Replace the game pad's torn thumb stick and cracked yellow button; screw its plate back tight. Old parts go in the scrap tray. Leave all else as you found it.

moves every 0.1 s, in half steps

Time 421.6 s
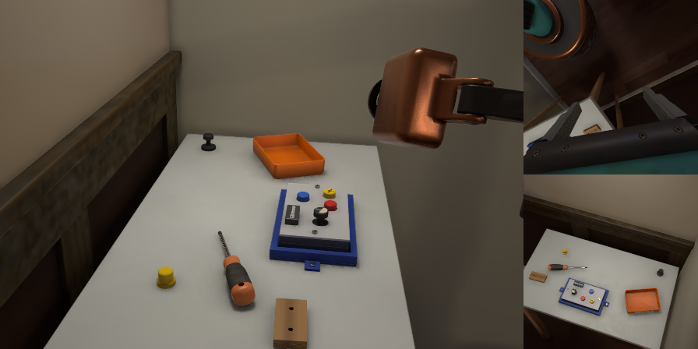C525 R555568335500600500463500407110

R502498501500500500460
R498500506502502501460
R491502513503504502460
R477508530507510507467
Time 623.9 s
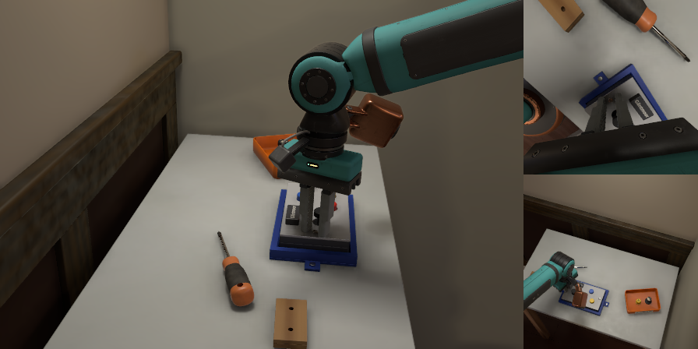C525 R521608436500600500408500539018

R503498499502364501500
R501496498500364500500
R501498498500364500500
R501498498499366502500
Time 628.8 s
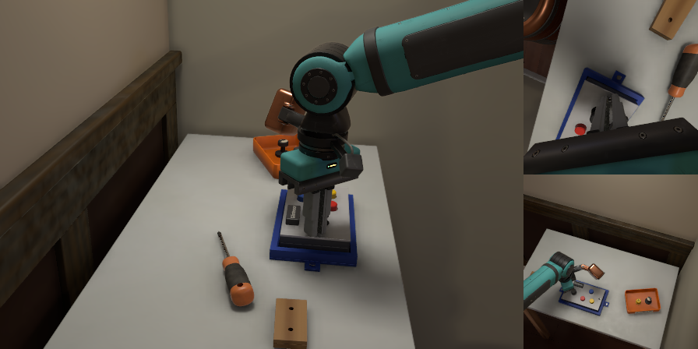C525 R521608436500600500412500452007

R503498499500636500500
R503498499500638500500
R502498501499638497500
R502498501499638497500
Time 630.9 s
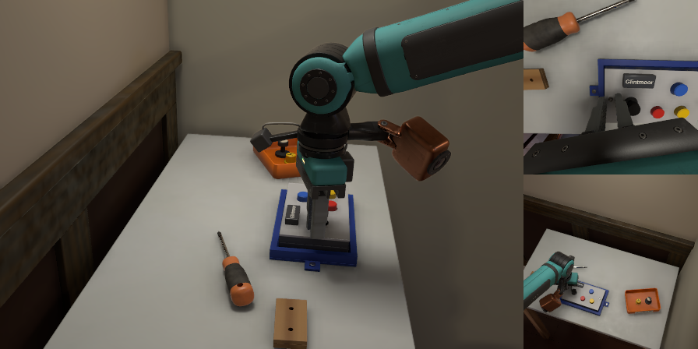C525 R521608436500600500481500598017

R502494501500400500500
R502494501500376500500
R503494499500366500500
R501494498500364500500
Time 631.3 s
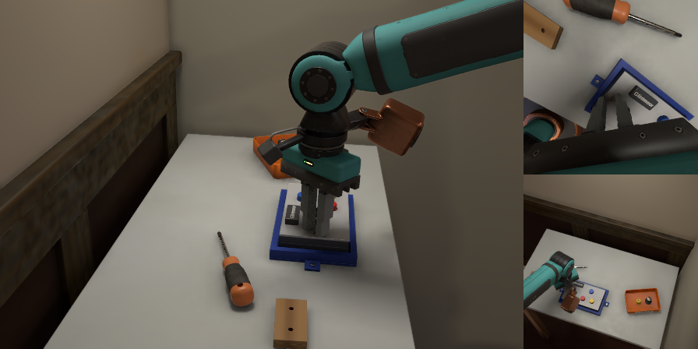C525 R521608436500600500424500565017

R501494498500364500500
R501494498501364503500
R503494499501364503500
R503494499501364503500
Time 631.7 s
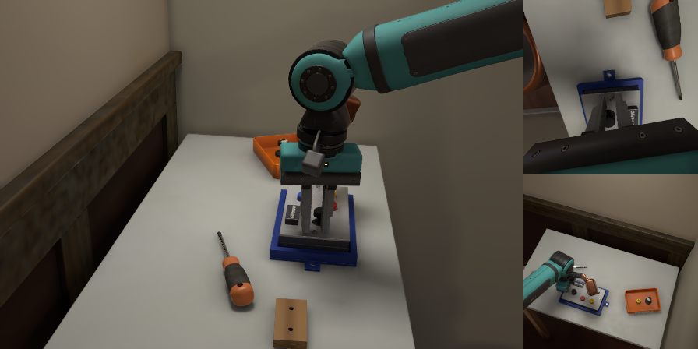C525 R521607436500600500401500487017

R502494501500364500500
R500494500500364500500
R502494501500364500500
R503494499499364502500
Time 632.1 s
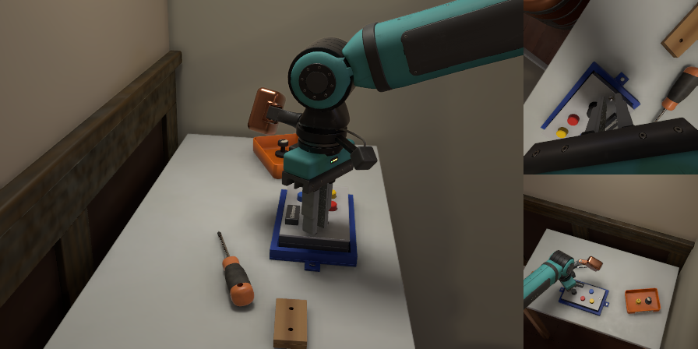C525 R521607436501600500444500417017

R503494499499364502500
R501494498499364502500
R501494498499364502500
R501494498499364502500
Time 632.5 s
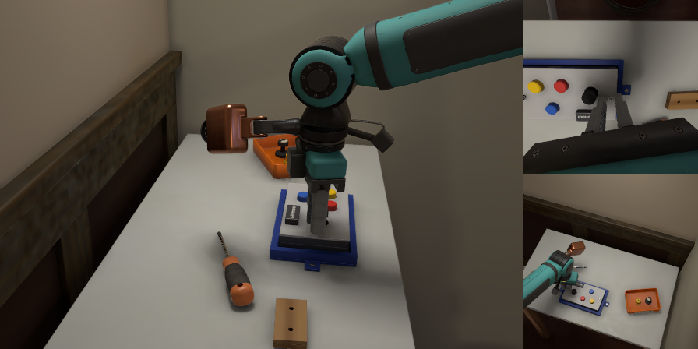C525 R521606436500600500524500403017

R502494501500364500500
R502494501500378500500
R502496501500400500500
R503490499498432499500
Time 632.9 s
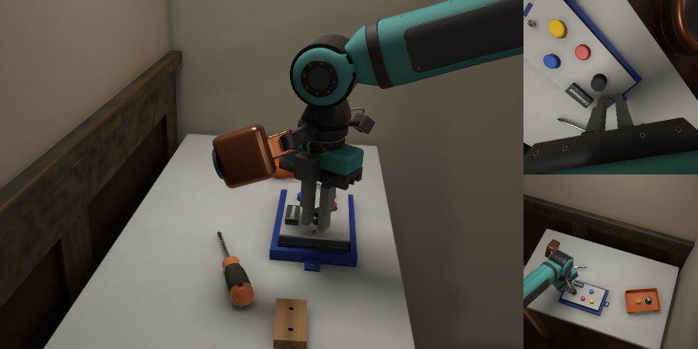C525 R521605436500600501584500446017

R502478501498462499500
R503466514498478499500
R506460538500478500500
R509468562500468500500
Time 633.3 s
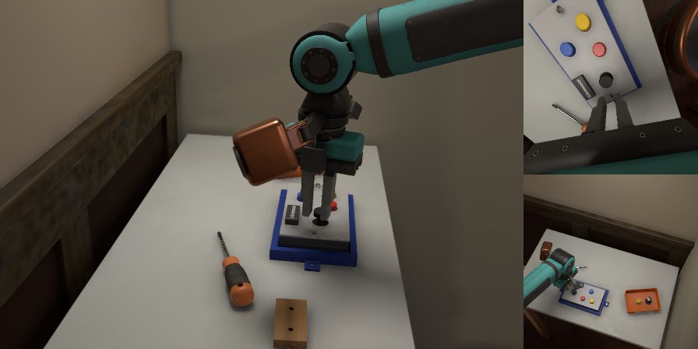C525 R521601439500600500594500465017

R510482579500460500500
R511500584500456500500
R511510587500454500500
R511512587500454500500
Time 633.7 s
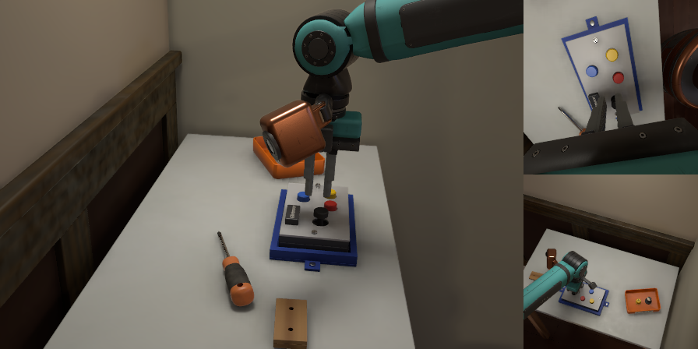C525 R523600453500600500600500490017

R510514586500454500500
R511514584500454500500
R511516584503456499500
R510514572503462499500
